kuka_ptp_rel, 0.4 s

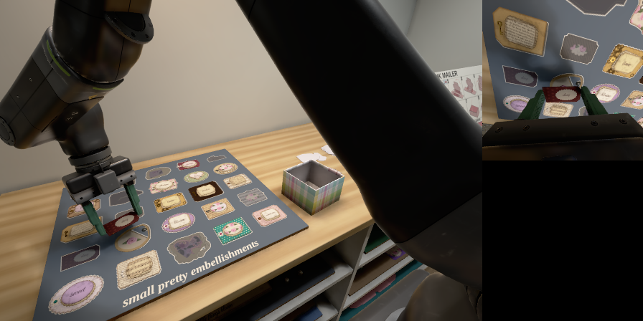R joints -40 56 64 4 72 19, 529 329 61, -19 -8 -98, 33 -94 2, 66. Torso joints 461. Base. Camera 85 276 403, 77 -41 -49, -48 -88 -1

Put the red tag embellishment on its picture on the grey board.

PTP_REL {A1 -4.03, A2 6.62, A3 -10.28, A4 4.81, A5 3.74, A6 16.90}
GRIP(63.3)
